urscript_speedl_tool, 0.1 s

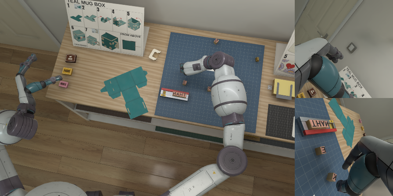R 114 1404 551, -11 86 49, -97 0 -23, 18, tips 21 31 153, 23 85 155, 9 54 93. L -490 1024 409, 59 30 75, 78 5 -62, 119, tips 21 13 152, 30 -130 154, 6 -130 154. Base. Camera 1483, -7 96 26, 100 8 0

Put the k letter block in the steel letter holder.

speedl(in_tool([0.025, -0.017, 0.064, -0.25, -0.24, -0.38]), a=5) # right
rq_move(216) # right
set_thumb([0.000, 0.000, 0.000]) # right
set_index([0.000, 0.000, 0.000]) # right
set_middle([0.000, 0.000, 0.000]) # right
speedl(in_tool([0.000, 0.000, 0.000, 0.00, 0.00, 0.00]), a=5) # left
rq_move(0) # left
set_thumb([0.000, 0.000, 0.000]) # left
set_index([0.000, 0.000, 0.000]) # left
set_middle([0.000, 0.000, 0.000]) # left
set_base([0.000, 0.000, 0.00])
